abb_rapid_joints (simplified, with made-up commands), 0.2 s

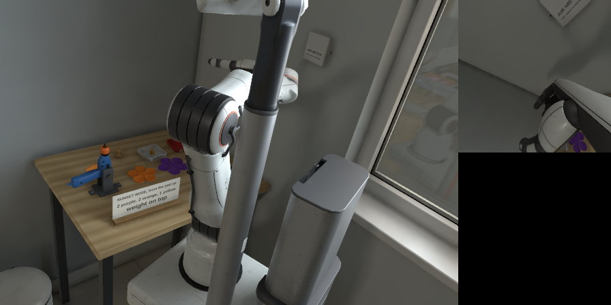R joints 83 -33 135 65 57 -6, 353 -365 476, 99 7 -9, 3 -95 -32, 53, tips 21 14 177, 21 114 177, 9 62 105, -14 57 94, -30 56 85. Torso joints 447. Base. Camera -293 641 859, 42 -75 -50, -81 -56 16
MoveAbsJ [82.8,-32.7,135.1,65.0,57.1,-6.1], v10, fine, tool0;
g_MoveTo 52.7;
Set_thumb [21.1,14.0,176.9];
Set_index [21.4,114.2,177.2];
Set_middle [8.6,61.8,105.3];
Set_ring [-13.8,57.3,93.6];
Set_little [-30.5,55.7,84.6];
Set_torso [447.0];
Set_base [0.0,0.0,0.0];

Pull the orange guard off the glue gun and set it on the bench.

MoveAbsJ [82.1,-27.7,131.2,56.7,64.7,-1.7], v200, fine, tool0;
g_MoveTo 39.9;
Set_thumb [21.1,23.0,171.9];
Set_index [22.4,102.2,158.2];
Set_middle [8.6,61.8,105.2];
Set_ring [-13.8,57.4,93.4];
Set_little [-29.7,55.3,85.4];
Set_base [-0.1,0.2,0.0];
